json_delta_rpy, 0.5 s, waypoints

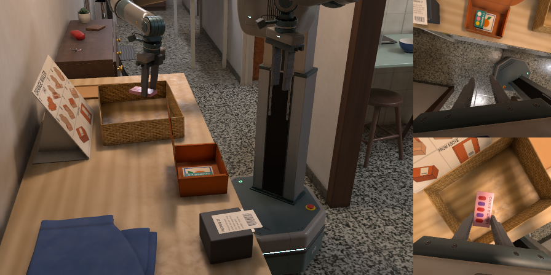R 481 -303 155, 2 -14 -99, -99 -14 0, 48. L 471 253 301, 0 0 -100, -43 -90 0, 44. Base. Camera 1695 837 788, -73 -52 -45, -58 81 0

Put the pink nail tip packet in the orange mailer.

{"right": {"position": {"x": 32.0, "y": 213.3, "z": 1.4}, "rotation": {"roll": 0.5, "pitch": 0.1, "yaw": 16.5}, "grip": 0.30}, "left": {"position": {"x": -0.1, "y": 0.9, "z": -0.3}}, "base": {"forward": 0.0, "left": -0.1, "turn_left": 0.0}}
